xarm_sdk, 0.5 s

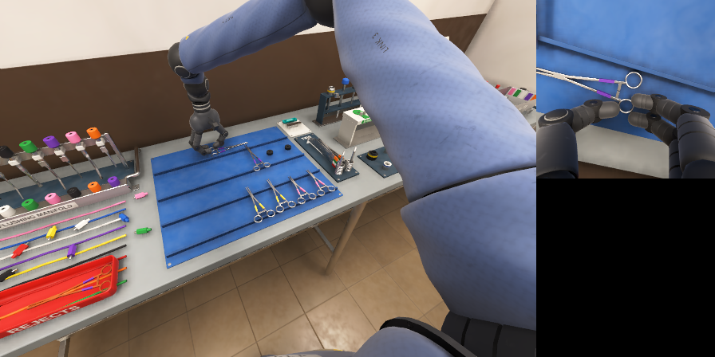R 888 29 4, 1 0 -100, -41 91 0, 14, tips 0 -20 158, 15 17 161, -15 15 160. Base. Head -14 44. Camera 137 -23 537, 69 -17 -70, -24 -97 0
arm.set_servo_cartesian([887.9, 29.3, 3.8, -179.7, 0.3, -155.7])
arm.set_gripper_position(78)
arm.move_thumb(0.0, -20.4, 158.3)
arm.move_index(15.2, 17.4, 160.6)
arm.move_middle(-15.2, 14.9, 159.9)
base.move(0.0, 0.0, 0.0)
head.move(-14.1, 44.1)

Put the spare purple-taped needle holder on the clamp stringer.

arm.set_servo_cartesian([888.2, 29.1, 17.2, -179.7, 0.4, -155.7])
arm.set_gripper_position(0)
arm.move_thumb(0.0, -16.4, 156.3)
arm.move_index(15.2, 11.4, 157.5)
arm.move_middle(-15.2, 11.9, 157.9)
base.move(0.0, 0.1, 0.0)
head.move(-14.0, 44.2)
